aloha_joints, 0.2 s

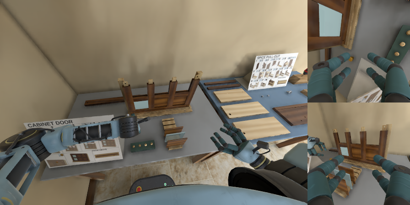R joints -44 120 -57 130 -102 -95 -107, 271 -341 1020, 89 44 -9, 44 -90 -7, 60, tips 19 -38 131, 19 38 131, -19 38 131, -19 -38 131. L joints 59 31 -87 124 30 -96 102, 417 59 942, 51 5 -86, -83 -23 -50, 35, tips 19 25 131, 19 -25 131, -19 -25 131, -19 25 131. Torso joints 768. Base. Camera 128 -14 1464, 63 -10 -77, -16 -99 0
[1.031, 0.545, -1.525, 2.157, 0.522, -1.673, 1.788, 0.31, 0.019, 0.025, 0.131, 0.019, -0.025, 0.131, -0.019, -0.025, 0.131, -0.019, 0.025, 0.131, -0.771, 2.094, -0.990, 2.277, -1.785, -1.654, -1.870, 0.54, 0.019, -0.038, 0.131, 0.019, 0.038, 0.131, -0.019, 0.038, 0.131, -0.019, -0.038, 0.131, 0.768, 0.000, 0.000, 0.000]

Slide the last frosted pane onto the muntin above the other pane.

[1.008, 0.589, -1.423, 2.175, 0.736, -1.694, 1.763, 0.31, 0.018, 0.026, 0.131, 0.019, -0.026, 0.131, -0.019, -0.025, 0.131, -0.019, 0.026, 0.131, -0.771, 2.094, -0.990, 2.277, -1.785, -1.654, -1.870, 0.54, 0.019, -0.039, 0.131, 0.019, 0.038, 0.131, -0.019, 0.039, 0.131, -0.019, -0.039, 0.131, 0.768, 0.000, 0.000, 0.000]
